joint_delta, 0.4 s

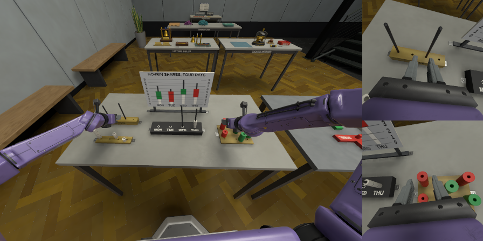R joints 148 29 1 118 10 23 130, 584 -311 106, 74 3 -67, 3 -100 0, 48. L joints 91 66 77 96 43 41 37, 673 343 102, 77 -7 -63, -8 -100 1, 27. Torso joints 712. Base. Head -4 46. Camera 130 -6 609, 69 -5 -72, -8 -100 0

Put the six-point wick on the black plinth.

R501500500500500500500500 L493500493374628431389500
